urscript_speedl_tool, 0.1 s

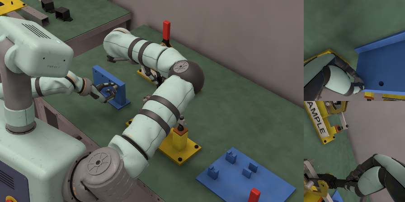R 32 794 1033, 36 88 -31, 70 -3 71, 2, tips 13 30 104, 19 44 106, 5 44 105. L -134 939 1176, 67 7 74, -42 -78 46, 4, tips 13 -28 105, 13 -52 105, 5 -37 62. Base. Camera 1034, 1 65 76, 100 -1 0

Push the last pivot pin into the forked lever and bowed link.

speedl(in_tool([0.000, 0.000, 0.000, 0.00, 0.00, 0.00]), a=5) # right
rq_move(255) # right
set_thumb([0.000, 0.000, 0.000]) # right
set_index([0.000, 0.000, 0.000]) # right
set_middle([0.000, 0.000, 0.000]) # right
speedl(in_tool([0.000, 0.000, 0.000, 0.00, 0.00, 0.00]), a=5) # left
rq_move(255) # left
set_thumb([0.010, -0.031, -0.021]) # left
set_index([0.012, 0.022, -0.013]) # left
set_middle([0.000, 0.000, 0.000]) # left
set_base([0.000, 0.000, 0.00])
